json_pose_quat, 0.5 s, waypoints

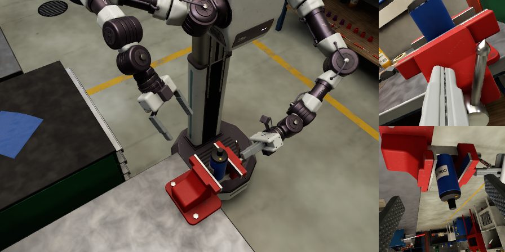R 298 -439 234, 56 25 -79, -40 92 0, 102. L 440 -292 98, 1 -100 0, -71 0 -71, 0. Camera 774 -730 950, -50 35 -79, 56 83 1
{"right": {"position": [0.298, -0.439, 0.234], "rotation": [0.318, -0.193, 0.926, 0.068], "gripper": 0.102}, "left": {"position": [0.440, -0.292, 0.098], "rotation": [0.268, 0.274, -0.653, 0.653], "gripper": 0.000}}

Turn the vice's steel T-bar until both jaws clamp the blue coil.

{"right": {"rotation": [0.318, -0.193, 0.926, 0.069]}, "left": {"position": [0.404, -0.291, 0.088], "rotation": [0.267, 0.274, -0.653, 0.653]}}
